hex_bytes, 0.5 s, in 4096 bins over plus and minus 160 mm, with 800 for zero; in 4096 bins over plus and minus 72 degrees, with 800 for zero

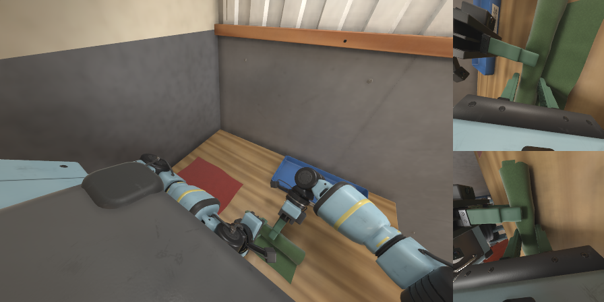R 156 541 179, -51 70 -50, 43 71 56, 28. L 113 538 196, 57 70 43, -44 71 -56, 38. Base. Camera 569, 0 69 73, 100 0 0

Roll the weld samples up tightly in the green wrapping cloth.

8027E58147628017EEFD07B67EF6967FF7FB7F692F800800800
